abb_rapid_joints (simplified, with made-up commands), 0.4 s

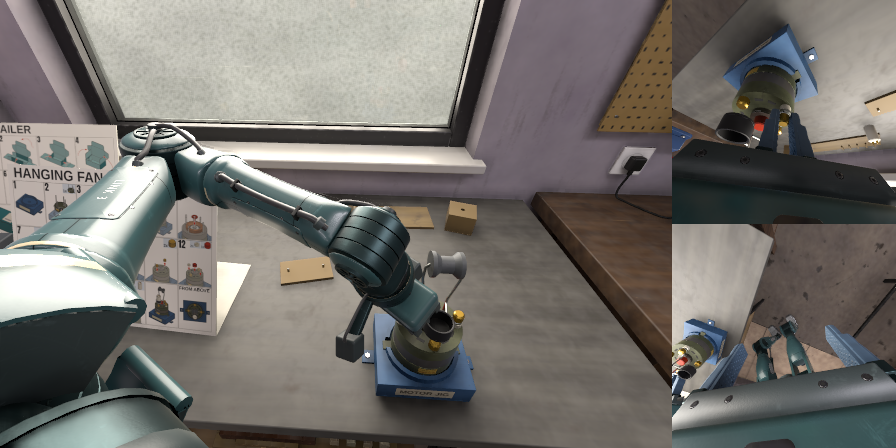R joints 109 65 -84 122 -70 105 -98, 351 -262 284, 1 0 -100, -37 -93 0, 110. L joints 87 46 -92 137 60 -83 78, 383 117 144, 42 -10 -90, 24 97 0, 14. Torso joints 431. Base. Camera 102 47 522, 66 44 -61, 55 -83 0
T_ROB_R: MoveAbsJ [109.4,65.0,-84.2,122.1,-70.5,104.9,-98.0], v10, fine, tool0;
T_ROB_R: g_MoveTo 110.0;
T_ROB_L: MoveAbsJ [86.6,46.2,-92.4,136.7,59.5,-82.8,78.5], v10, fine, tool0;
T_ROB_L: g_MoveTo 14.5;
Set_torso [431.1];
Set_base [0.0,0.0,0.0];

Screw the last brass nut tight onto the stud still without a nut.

T_ROB_R: MoveAbsJ [108.9,65.2,-84.5,122.4,-70.9,104.4,-98.0], v10, fine, tool0;
T_ROB_L: MoveAbsJ [87.6,57.6,-93.7,130.5,78.2,-61.6,16.3], v150, fine, tool0;
T_ROB_L: g_MoveTo 0.2;
Set_torso [435.2];
